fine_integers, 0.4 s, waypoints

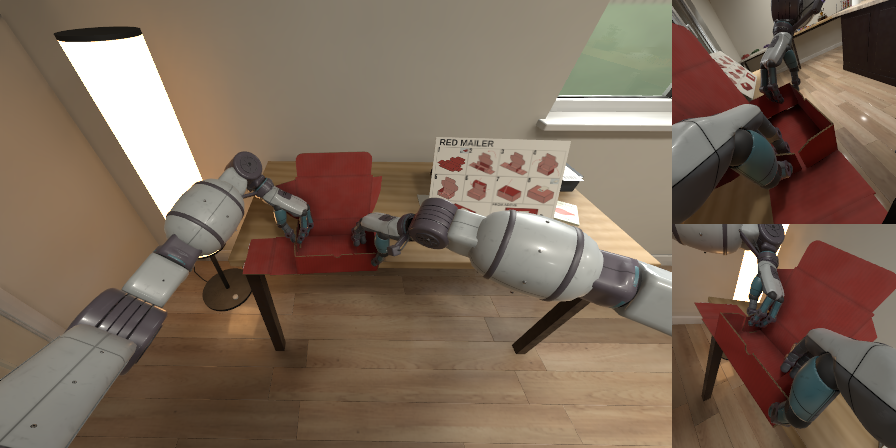R 708 -90 846, 8 15 -99, 83 53 15, 57, tips 23 20 153, 30 98 155, 6 97 154. L 778 121 829, -19 -9 -98, -3 100 -8, 0, tips 22 -48 152, 31 -65 154, 5 -66 154. Base. Head 0 43. Camera 212 0 1411, 73 0 -68, 0 -100 0
70847,-9036,84595,-14905,-27439,-2704,5727,2257,1956,15299,2955,9786,15456,595,9659,15434,77798,12123,82949,287,-29510,1288,0,2189,-4801,15204,3101,-6481,15385,503,-6578,15392,0,0,0,-1,7506

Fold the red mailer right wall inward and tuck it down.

71022,-8848,82718,-14292,-27383,1319,5626,2168,2110,15297,2952,9798,15452,549,9587,15456,77692,12126,82150,255,-29350,1123,1,2493,-7091,14306,2934,-5022,14732,664,-5585,14968,-5,-6,-2,7,7516
